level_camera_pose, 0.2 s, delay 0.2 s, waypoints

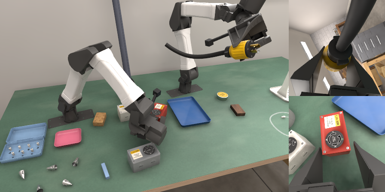R 40 544 668, 30 66 69, 92 -1 -39, 75. L 294 239 612, -19 18 -96, 60 80 3, 54. Camera 594, 0 55 83, 100 1 0
R510636417530566569592499461075 L574560403481518404560580503054

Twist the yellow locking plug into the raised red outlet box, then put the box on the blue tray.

R511637418529567568592499461075 L574560403480518404560580503045
